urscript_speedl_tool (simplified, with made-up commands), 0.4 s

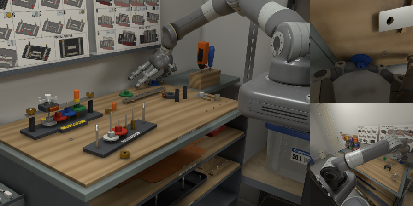R 10 470 1727, -29 92 27, -78 -6 -63, 28, tips 0 -27 158, 30 124 157, 0 25 160, -30 124 157. Base. Camera 1375, 1 32 95, 100 -4 0

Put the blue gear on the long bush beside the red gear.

speedl(in_tool([0.000, -0.001, 0.003, 0.00, 0.00, 0.00]), a=5)
rq_move(215)
set_thumb([0.000, 0.008, 0.000])
set_index([0.000, 0.000, 0.000])
set_middle([0.000, -0.007, 0.000])
set_ring([0.000, 0.000, 0.000])
set_base([0.000, 0.000, 0.000])
